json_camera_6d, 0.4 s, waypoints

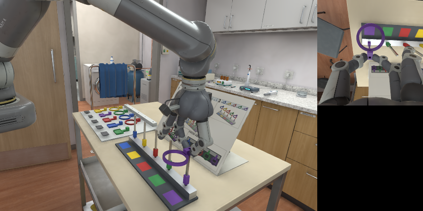R 89 118 545, 1 93 37, -54 -30 78, 9, tips 0 -18 175, 30 102 174, 0 14 177, -30 96 176. Base. Camera 431, 5 -96 -29
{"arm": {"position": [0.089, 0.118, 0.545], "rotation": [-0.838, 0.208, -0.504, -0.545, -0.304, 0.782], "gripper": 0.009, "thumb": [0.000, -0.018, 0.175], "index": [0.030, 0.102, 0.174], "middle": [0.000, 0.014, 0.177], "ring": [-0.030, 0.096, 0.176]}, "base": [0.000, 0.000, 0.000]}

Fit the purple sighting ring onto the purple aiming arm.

{"arm": {"position": [0.088, 0.146, 0.553], "rotation": [-0.838, 0.208, -0.504, -0.545, -0.304, 0.781], "gripper": 0.000, "thumb": [0.000, 0.002, 0.166], "index": [0.030, 0.108, 0.170], "middle": [0.000, -0.016, 0.161], "ring": [-0.030, 0.096, 0.175]}, "base": [0.000, 0.000, 0.000]}
